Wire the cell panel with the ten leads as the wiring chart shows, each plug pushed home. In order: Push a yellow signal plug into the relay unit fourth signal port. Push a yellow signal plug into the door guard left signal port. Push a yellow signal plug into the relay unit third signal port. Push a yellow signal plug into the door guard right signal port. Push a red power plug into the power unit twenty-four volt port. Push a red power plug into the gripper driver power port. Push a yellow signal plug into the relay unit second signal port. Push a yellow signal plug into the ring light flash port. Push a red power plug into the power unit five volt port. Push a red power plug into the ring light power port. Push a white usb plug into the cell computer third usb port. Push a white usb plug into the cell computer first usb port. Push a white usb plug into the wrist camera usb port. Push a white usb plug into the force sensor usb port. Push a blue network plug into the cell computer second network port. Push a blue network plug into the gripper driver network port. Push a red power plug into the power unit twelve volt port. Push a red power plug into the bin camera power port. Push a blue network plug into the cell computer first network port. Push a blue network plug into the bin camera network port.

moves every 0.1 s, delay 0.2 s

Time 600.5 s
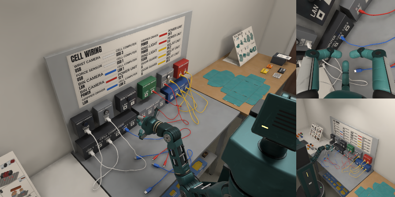C538 R492707448456570556558570458023t500481637i517510637m482510637e550726368

B473500497
B458500493
B449501490
B446501490
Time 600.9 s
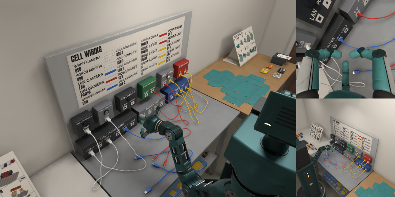C538 R496707453456570556559570459023t500481637i517510637m482510637e553726372

B448501493
R498500498 B456501495
B469501496
B485501498
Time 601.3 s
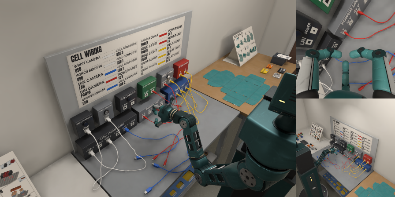C538 R515707472457570557557570457023t500481637i517510637m482510637e570726389

hold
hold
hold
hold
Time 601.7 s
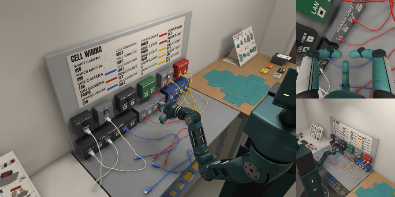C538 R520707477457570557557570456023t500481637i517510637m482510637e576726395

hold
hold
hold
R497502493499498499500 B500500500
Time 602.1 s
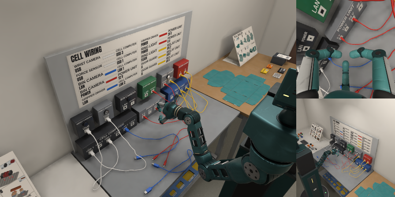C538 R520707477457570557557570456023t500481637i517510637m482510637e576726395

R494504485498494499500
R488507474497488497500
R484510465495481496500t500499500
R480512457493473495500
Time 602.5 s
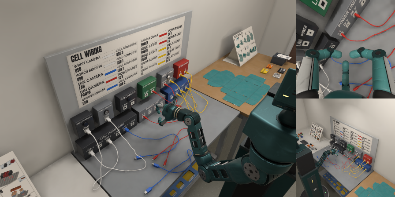C538 R518708472455572553561568459023t500481637i517510637m482510637e576726394

R478514452492467495500
R478515452492463498500
R478518453493462500500
R479526457494464502500
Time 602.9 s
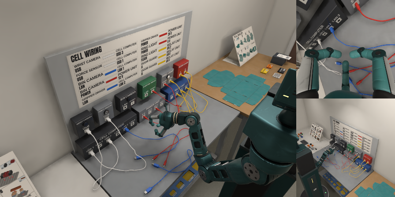C538 R509714452444579524578560483024t500480637i517510637m482510637e576726394

R480535462494468504500
R481539473495478504500
R483536484497488503500
R487526492
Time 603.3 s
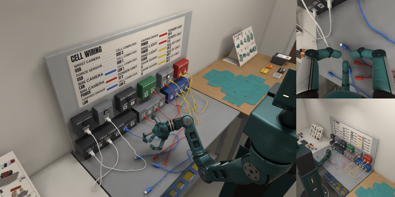C538 R500727433438578488576563517024t500480637i517510637m482510637e576726394

R493517497500499500500
R497508499
hold
hold
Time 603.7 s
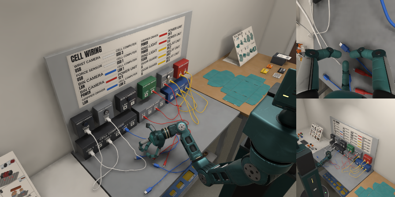C538 R495737430438577483574564521024t500480637i517510637m482510637e575728391

R496503499500499500500
R492508498
R489511497500499500500
R489513497500499500500
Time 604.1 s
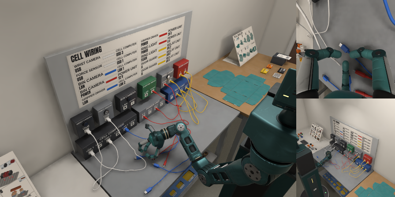C538 R494738429438577482574564522024t500480637i517510637m482510637e575728390

R492513498
R495513498
R498511499
R500507500
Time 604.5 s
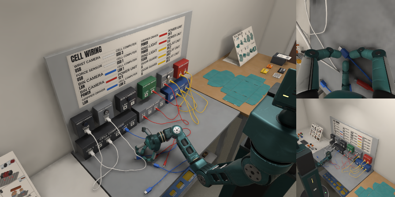C538 R490744428439577482573564522024t500480637i517510637m482510637e573728390

R500508500
Rt500505500i496498500m504498500
hold
Rt500505500i496498500
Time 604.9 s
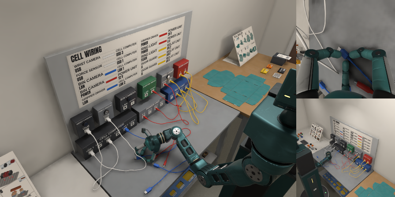C538 R490744428438577482573564522023t500480637i517510636m483510636e573728389

Rt500504500i496498500m503498501
Rt500504500i496498500m503498501
Rt500504500i496498501m503498501
Rt500505500i496498501m504498501
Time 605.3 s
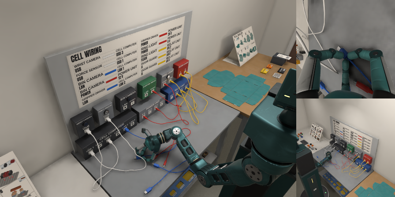C538 R490745428439577482574564523011t500486637i512507636m488507636e573728389

Rt500502498i498499498m502499498
Rt500503497i496498496m504498496
hold
Ri495497497m505497497
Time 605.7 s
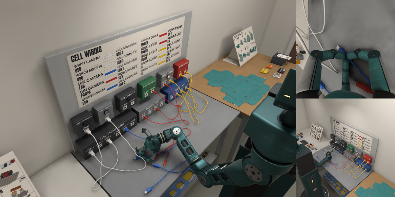C538 R490745428438577482573564522008t500488637i510506637m489506637e573728389

Ri495497497
Rt500502499i494497496m506497496
Rt500502499i493496495m507496495
R499504500t500503500i492496495m508496495
R499499500t500503499i492496494m509495494
R499494500i491495493
R499487500t500504498i490495492m510495492
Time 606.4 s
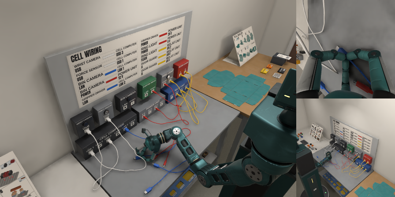C538 R490745428439577482574564522006t500490635i510506636m489506636e573728389

R500482499t500505497i491495493m509495493
R501482499i490494493m510494493
R500487500t500505497i489494492
R500494501m511494491
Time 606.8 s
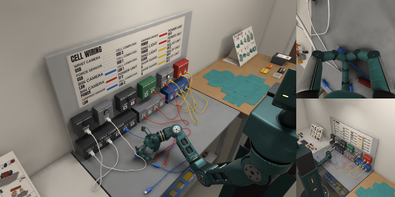C538 R490740428439577482573564522002t500493634i509505635m491505635e573727390

R500498500t500506497i488493491m512493491
Ri487492490m513493490
Rt500507496i486492489m513492489
Rt500508495i485491488m515492488
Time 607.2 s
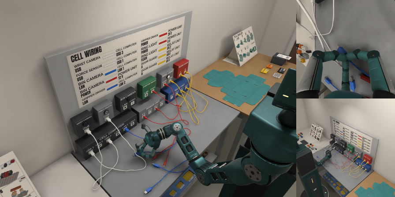C538 R490737428439577482573564522001t500494633i509505636m491505636e572727391

Rt500508494i484491487m515491487
Rt500509494i484491486m516491486
Rt500509493i483490485m517490485
R500499505500501500500
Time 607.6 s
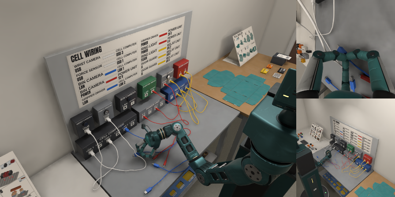C538 R490736428439577482573564522001t500494634i509505637m491505637e572727391

R500498512500503500500
R501496523500508500500
R502495533500513500500
R505494538500518500500
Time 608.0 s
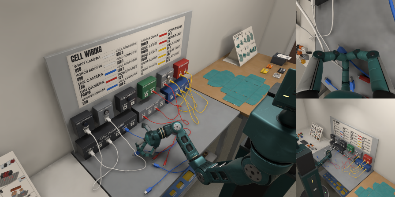C538 R490736430438577483574564521000t500494634i509505637m491505637e572726392

R508496540500522500500
R512497539500524500500
R515497538501526500500
R518497536501526500500
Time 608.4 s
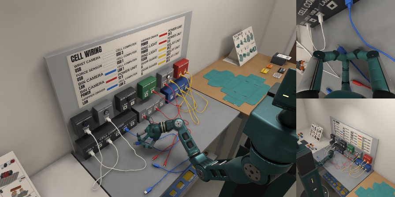C538 R491734447436577499577564501000t500494634i509505637m491505637e573725395

R521496535501526500500
R524496533501526500500
R526496532501524500500
R526496531500521500500
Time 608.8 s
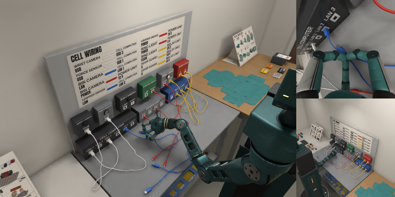C538 R499733464440577523572564472000t500494634i508505637m491505637e575726393

R525496529500519500500
R521497524501514500500
R514498517501508500500
R508499509500504500500
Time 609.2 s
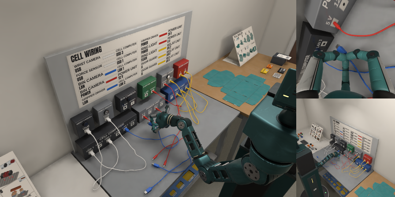C538 R510731478451577541559564451000t500494634i508505637m491505637e576727393

hold
hold
hold
R500495503501500500500
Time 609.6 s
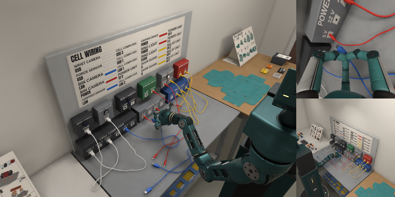C538 R514730484454577545555564446000t500494634i508505637m491505637e577726395

R500489507
R501480513502500502500
R502471518503500503500
R502464522504500504500
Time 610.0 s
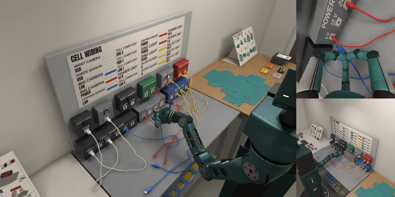C538 R514727486454576546554565447000t500494634i508505637m491505637e576725396

R501460525505501505500
R500461527505501504500
R497466527504500503500
R492478523502500502500
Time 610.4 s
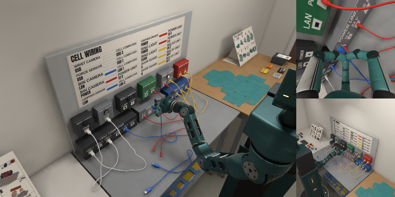C538 R514711496449570551549572451000t500494634i508505637m491505637e575719405

R488490519
R488497514
R492500509
R496501504
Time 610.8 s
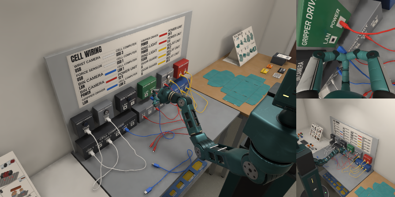C538 R510703506448567552548574453000t500494634i508505637m491505637e572709413

hold
hold
hold
hold
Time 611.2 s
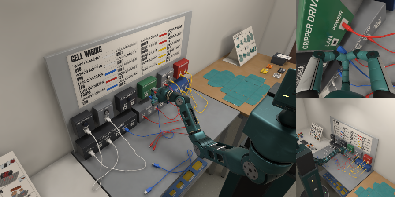C538 R509703507448567552548574453000t500494634i508505637m491505637e571707415

R498499502501499499500
R497499504502498497500
R496499505502498497500
R496500505502498498500
R496500505
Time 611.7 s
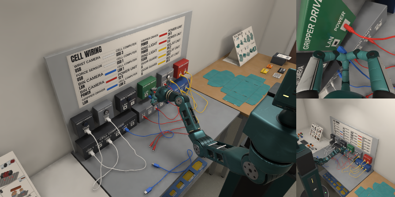C538 R508703509448568553551574455000t500494634i508505637m491505637e570706415

R496500504
R497500503
R497500503
R497499503
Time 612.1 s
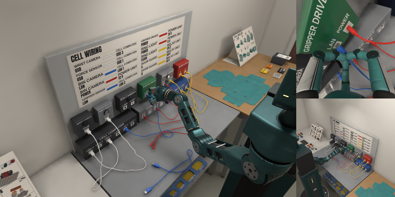C538 R506703511449567553552574457000t500494634i508505637m491505637e569704417

R496499504
R495500505
R494500505
R494500505
